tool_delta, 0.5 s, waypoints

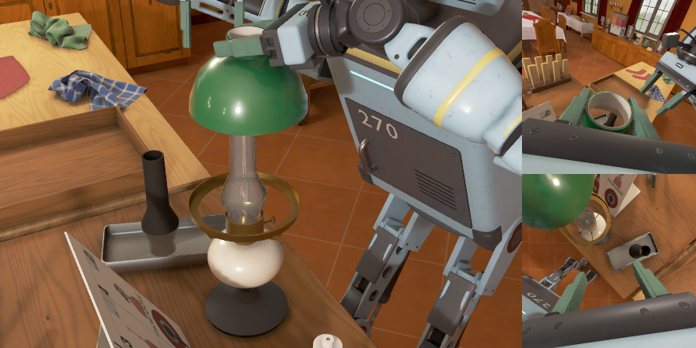R -80 391 1002, -2 95 -31, -100 0 6, 72. L -35 322 829, -87 26 41, 42 -1 91, 57. Base. Camera 825, 0 54 84, 100 0 0

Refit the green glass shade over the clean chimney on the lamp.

R501499500500500500500 L385508545494500502495 B500500500
